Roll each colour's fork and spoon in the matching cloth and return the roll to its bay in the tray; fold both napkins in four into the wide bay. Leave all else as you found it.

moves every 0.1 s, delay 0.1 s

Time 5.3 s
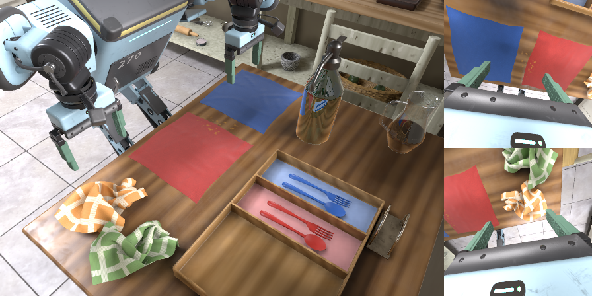C545 R438622370500600500439501421110e362568386 L515626449500600500439500421110e540587521

hold
L500500502500499500500
L501500505500498500500
L503499510500495500500
L505498516500492500500
L507498524500490500500
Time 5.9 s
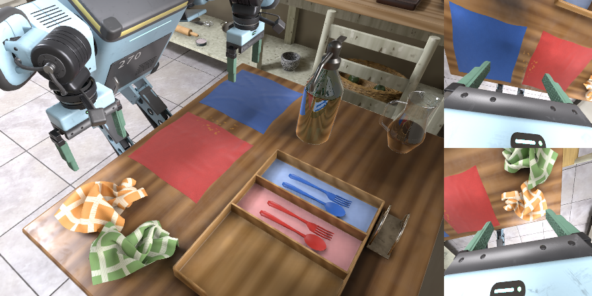C545 R438623370500600500439501421110e362568386 L516626452500600500443500418110e541587523

L509498530500487500500
L510497533500485500500
L511497535500484500500
L511497536501484500500e506497537
L510497536501484500500
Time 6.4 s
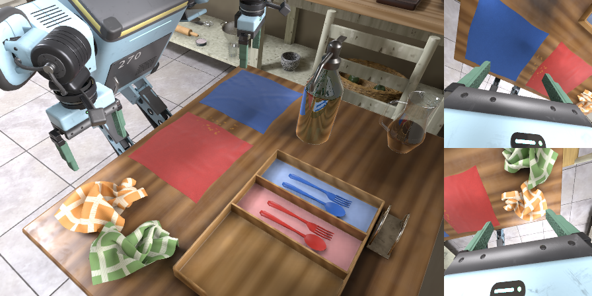C545 R438622370500600500439501421110e362568386 L521625470500600499467499406110e546587539

L510497535500484500500
L511498535500484500500
L511498536500483501500
L510497536501484501500
L510497536501484500500e495500537
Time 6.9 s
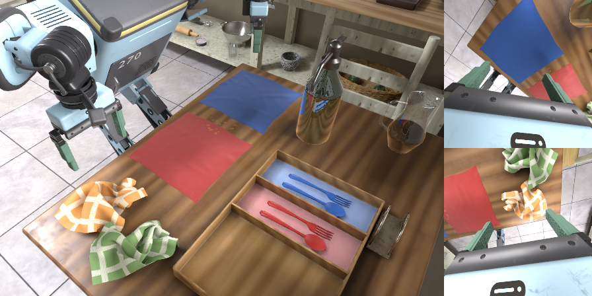C545 R438622370500600500439501421110e362568386 L527623489500600499498499400110e547588560

L510497535500484500500
L510497535500484500500
L511497536501484500500
L511498536501484500500
L510497535500484500500
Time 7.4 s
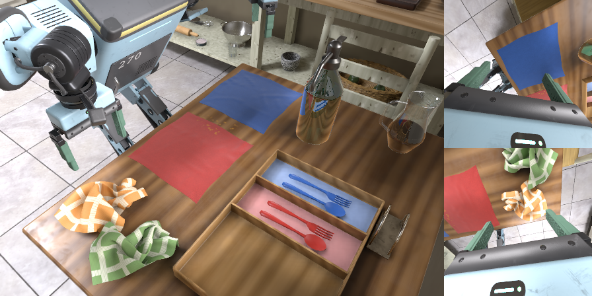C545 R438622370500600500439501421110e362569386 L533622509500600500529500404110e543590580

L510497534500484500500
L510497534501484500500
L509498530501486500500
L507498524500489500500
L505499517500492500500
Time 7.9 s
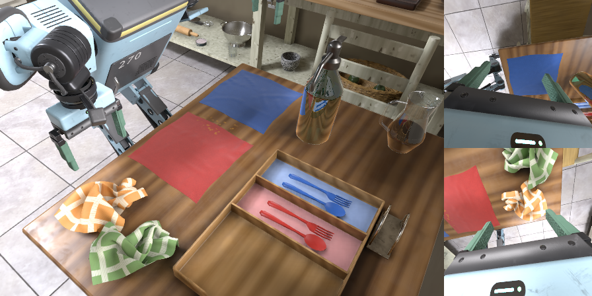C545 R438622371500600500439501421110e362569386 L538620527500600500555500416110e536596597

L503499511501495500500
L502500506
hold
L500500500500500500500
hold
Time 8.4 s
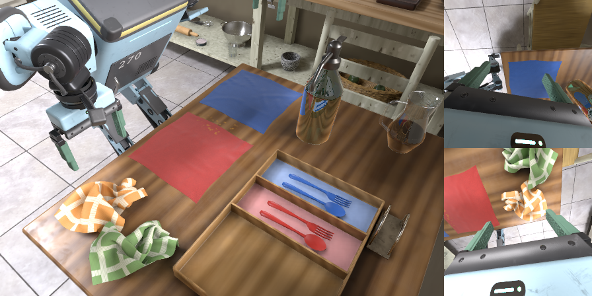C545 R438622370500600500439501421110e362569386 L539620532500600500560500420110e534598601

hold
hold
R499500499500501500500
R497499496500502499500
R494499494500503498500
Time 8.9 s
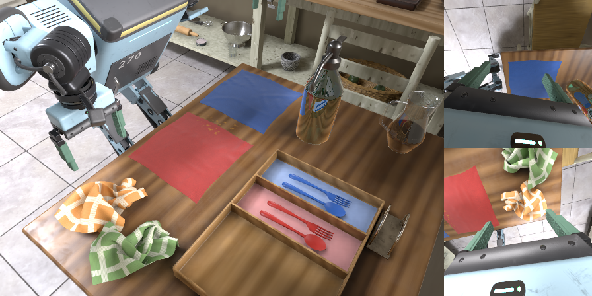C545 R437622370501600500438501421110e362569386 L539620531500600500560500420110e534598601

R492500492500504498500e491504501
R491500490501504498500e491503502
R490499488501505497500e489506502
R488500487501507496500e486509502
R485502486501508496500e485512501
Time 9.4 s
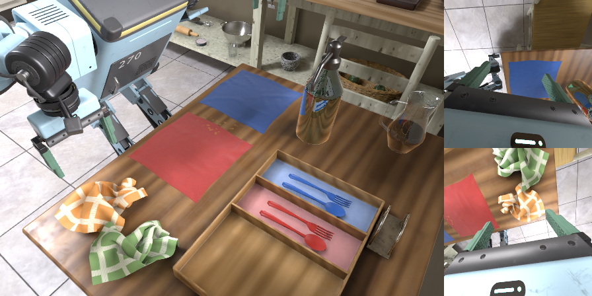C545 R432622365506600501432505427110e357571387 L539620531500600500560500420110e534597601

R484503485502508496500e484514501
R484505484502508496500e485516501
R484507484503508495500e485518501
R485509485504508494500e484521501
R486511486504508494500e486523500
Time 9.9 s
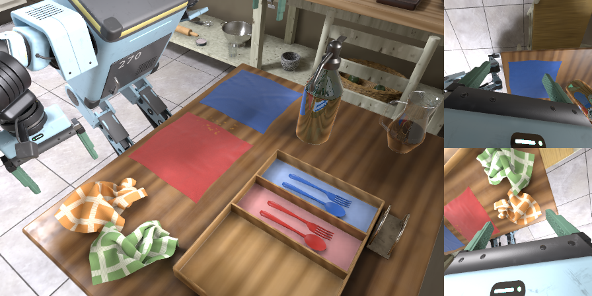C545 R424625356515599505422515439110e348580388 L539620531500600500560500420110e534597601

R488514487504508495500e488525499
R491516488505508495500e491526498
R494518489506507495500
R498521490506505494500e497530496
R503522492506504494500e501532494
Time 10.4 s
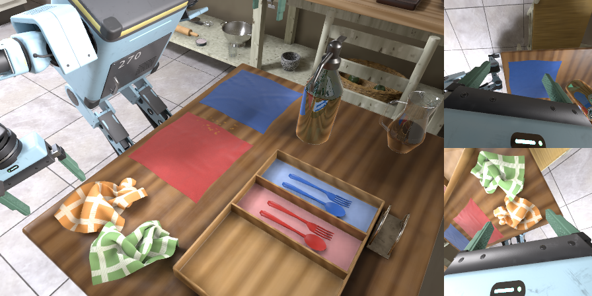C545 R419633349527596511417529453110e342594387 L539620531500600500560500420110e534597601

R508523495506504495500e505530492
R513523497506502496500e509529492 Le499497501
R519522498506501496500e514529490
R524520499505500497500e518527490
R529518502505498497500e522523489
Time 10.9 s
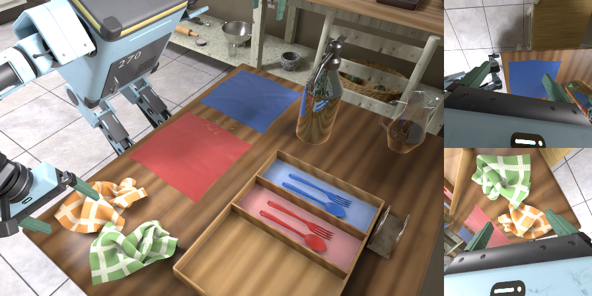C545 R426645347537591521418542461110e346611383 L539620531500600500560500420110e534597602

R532516504504497498500e525519489
R535513505503496499500e528515489
R537510506502495500500e530509489
R539506508501495500500e533507489
R539503509500495501500e534504490
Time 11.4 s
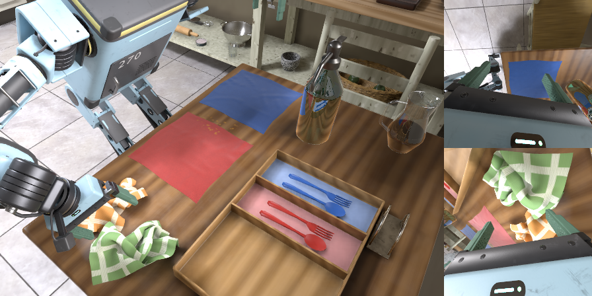C545 R445653350536588530422546458110e361621376 L539620531500600500560500420110e534597602

R538502510499494502500e534499491
R536500509498494504500e536495492
R534498509497495505500e534492494
R532497510496496505500e533488495
R529496509495496506500e531487497
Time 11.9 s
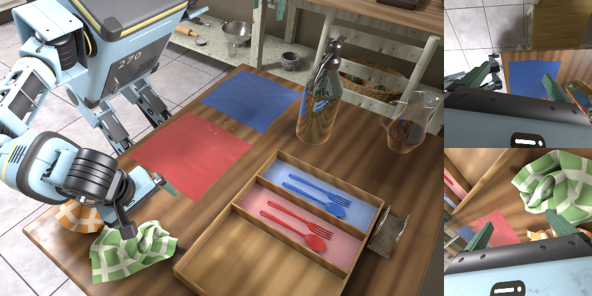C545 R465653355527591530424540448110e381620372 L539620531500600500560500420110e534597602

R526495507494497507500e531484498
R523494506493497507500e530482499
R520492504492498507500e526481501
R516492503492499507500e523482502
R513492501493500506500e519484503
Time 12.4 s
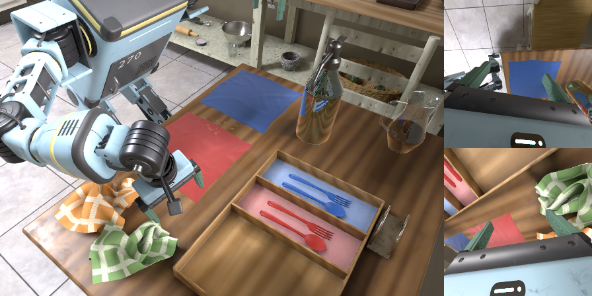C545 R478650359513597519423522440110e397611371 L539620531500600500560500420110e534597602

R512491500493500506500e517483504
R510491499493500505500e515482504
R508491499493500504500e514487503
R506491498494500503500e510488503
R504494498495500503500e508488503
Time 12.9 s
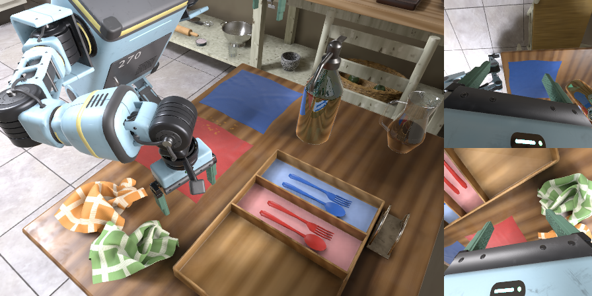C545 R484645358504600506421507438110e407601373 L539620531500600500560500420110e534597602

R504493498496501502500
R502496499497501502500
R501497499498500501500
hold
hold
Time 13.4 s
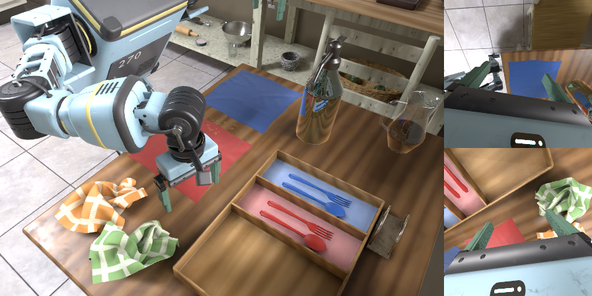C545 R485642358500600500421500439110e410598374 L539620531500600500560500420110e534597602

hold
B505497507
B515491522
B528484539
B538479552
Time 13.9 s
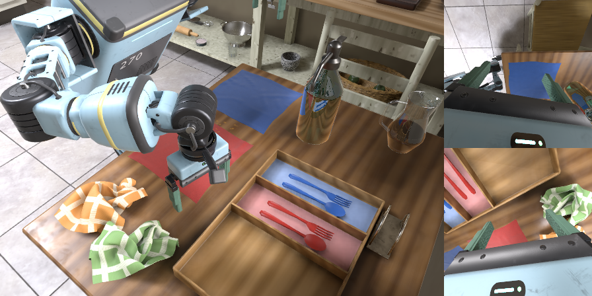C545 R493642357501600500424500435110e415598371 L540620533500600500564500423110e532597602

R502503498500500501500 B543476558
B542477557
B534481548
B523487532
B510494514
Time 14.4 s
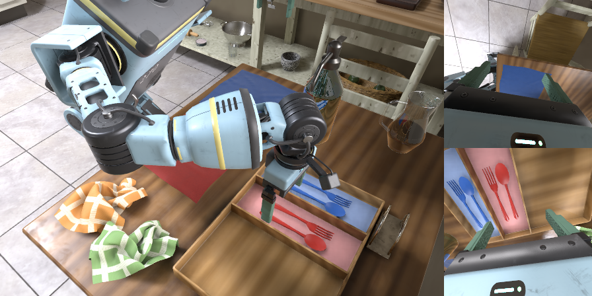C545 R535643354499600500438500421110e456598353 L546620536500600500578500437110e523597603

hold
hold
hold
hold
hold
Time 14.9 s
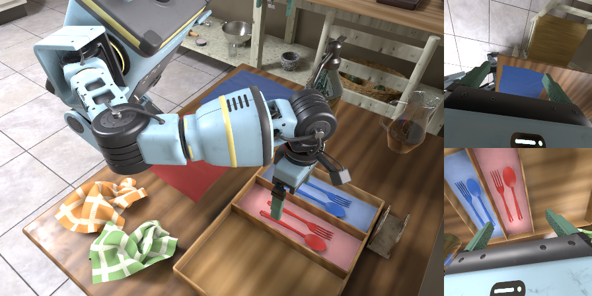C545 R537642355500600500439500421110e461597352 L545620537500600500578500438110e522597603

hold
hold
R500501500500500500496
R501503500
R502507499
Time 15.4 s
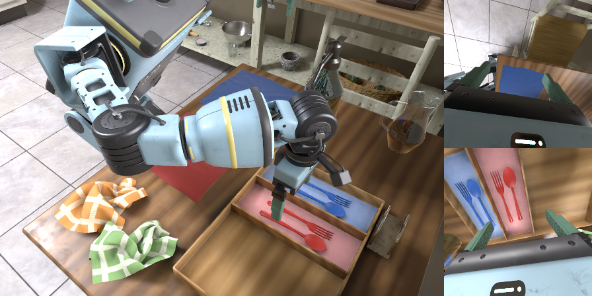C545 R537643355500600500439500421110e461598352 L545620537500600500579500438110e522597603

R502509499
R503512499
R504515499500499500496
R504517499
R504516498500500500496
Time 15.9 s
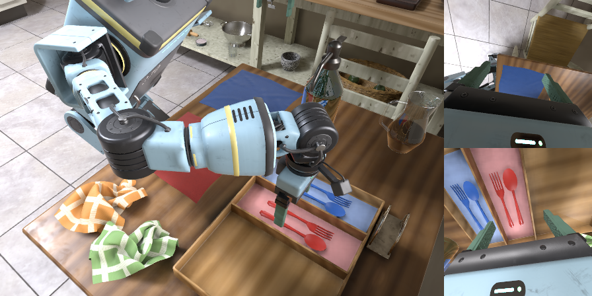C545 R539649354500600500440500420102e462600352 L545620537500600500579500438110e522597603

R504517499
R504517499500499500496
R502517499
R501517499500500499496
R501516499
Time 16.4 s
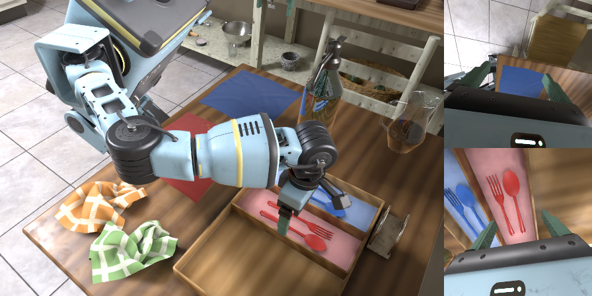C545 R541659354500600500440500420090e464605353 L545620537500600500579500438110e522597603

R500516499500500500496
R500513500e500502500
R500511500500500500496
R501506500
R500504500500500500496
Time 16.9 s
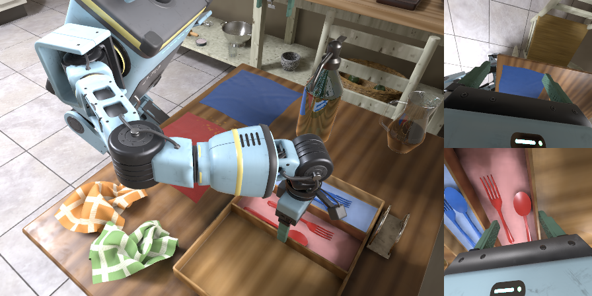C545 R541666353500600500440500420082e464608353 L545620537500600500579500438110e522597603

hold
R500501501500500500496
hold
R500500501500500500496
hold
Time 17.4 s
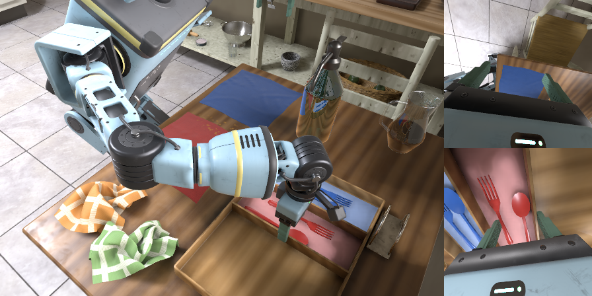C545 R541667353500600500440500420070e464608353 L545620536500600500578500438110e522597603

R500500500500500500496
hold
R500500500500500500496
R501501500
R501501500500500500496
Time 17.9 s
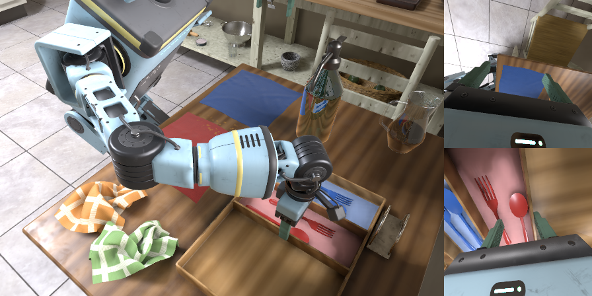C545 R541667353500600500440500420063e464608353 L545620537500600500579500438110e522597603

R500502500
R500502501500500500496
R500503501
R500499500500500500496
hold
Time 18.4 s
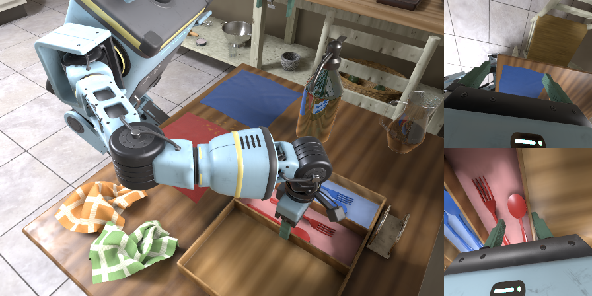C545 R541668353500600500440500420052e464609353 L545620537500600500578500438110e522597603

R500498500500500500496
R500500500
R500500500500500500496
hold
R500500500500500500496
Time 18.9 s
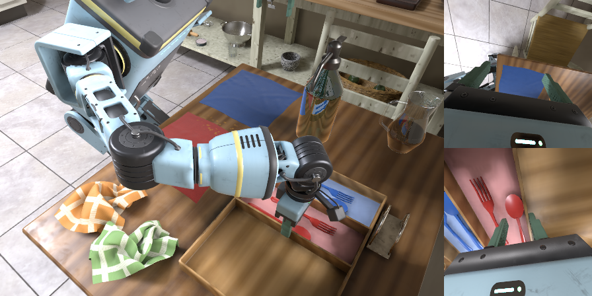C545 R541667353500600500440500420044e464608353 L545620537500600500579500438110e522597603

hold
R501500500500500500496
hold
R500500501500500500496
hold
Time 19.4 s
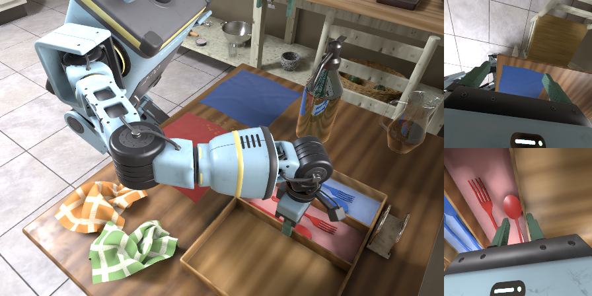C545 R541667353500600500440500420032e464608353 L545620537500600500579500438110e522597603

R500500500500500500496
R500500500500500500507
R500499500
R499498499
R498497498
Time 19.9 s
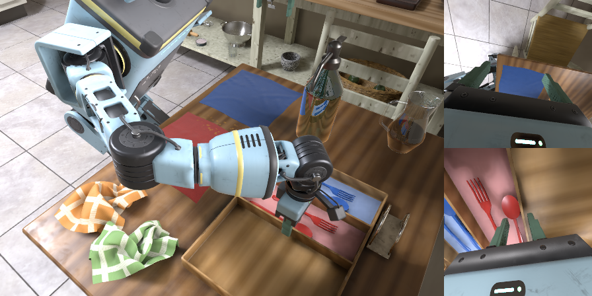C545 R541667354500600500440500420039e464608353 L545620537500600500579500438110e522597603

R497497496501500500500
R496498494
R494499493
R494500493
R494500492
